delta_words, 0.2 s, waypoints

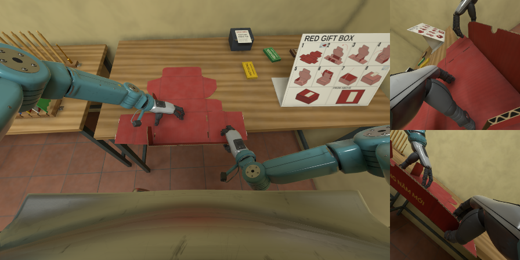R 123 601 273, -15 89 44, -11 -46 88, 30, tips 15 24 125, 21 69 126, 4 69 125. L -115 619 377, 3 100 2, -96 3 -29, 96, tips 15 13 123, 21 -105 125, 4 -109 125. Base. Head -1 62. Camera 634, 0 88 47, 100 0 0

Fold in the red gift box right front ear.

R left 25 up 18 away 58 tipnear 3 ccw 8 tipleft 7 close 1t500499500i500499500m500501501 L down 12 near 3 tipnear 1 tipleft 2t500499501i500499500m498494499 B500500500 E501500
